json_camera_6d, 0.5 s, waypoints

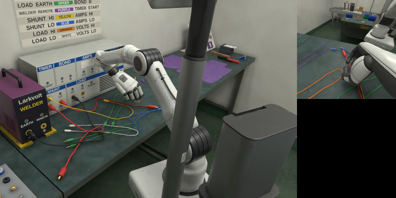R -72 -12 1394, 25 64 73, 71 39 -59, 3, tips 24 49 155, 25 85 157, 9 61 105, -14 57 94, -30 55 84. Base. Camera 717, 8 -87 -49
{"arm": {"position": [-0.072, -0.012, 1.394], "rotation": [0.660, -0.663, 0.352, 0.708, 0.394, -0.586], "gripper": 0.003, "thumb": [0.024, 0.049, 0.155], "index": [0.025, 0.085, 0.157], "middle": [0.009, 0.061, 0.105], "ring": [-0.014, 0.057, 0.094], "little": [-0.030, 0.055, 0.084]}, "base": [0.000, 0.000, 0.000]}

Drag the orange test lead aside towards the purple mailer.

{"arm": {"position": [-0.070, -0.001, 1.404], "rotation": [0.663, -0.669, 0.337, 0.702, 0.400, -0.589], "gripper": 0.004, "thumb": [0.024, 0.049, 0.155], "index": [0.025, 0.085, 0.157], "middle": [0.009, 0.061, 0.105], "ring": [-0.014, 0.057, 0.094], "little": [-0.030, 0.055, 0.083]}, "base": [0.000, 0.000, 0.000]}
